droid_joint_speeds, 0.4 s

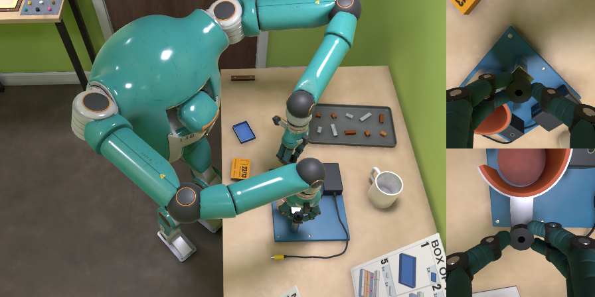R joints 93 22 -69 69 -98 90 -164, 515 30 122, 1 0 -100, 65 76 0, 19, tips 0 -19 145, 12 16 147, -12 18 147. L joints 100 67 -93 126 -94 68 167, 384 163 125, 7 -5 -100, 7 100 -4, 19, tips 0 19 144, 12 -17 146, -12 -18 146. Torso joints 468. Base. Camera 742 -474 1262, -39 38 -84, 71 70 -2

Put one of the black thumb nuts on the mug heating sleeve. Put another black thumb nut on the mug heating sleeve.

[0.00, 0.00, 0.00, 0.00, 0.00, 0.00, 0.00, 0.97, 0.000, 0.000, 0.000, 0.000, 0.000, 0.000, 0.000, 0.000, 0.000, -0.03, -0.02, -0.01, -0.01, -0.04, -0.02, 0.01, 0.97, 0.000, 0.000, 0.000, 0.000, 0.000, 0.000, 0.000, 0.000, 0.000, 0.000, 0.000, 0.000, 0.000]
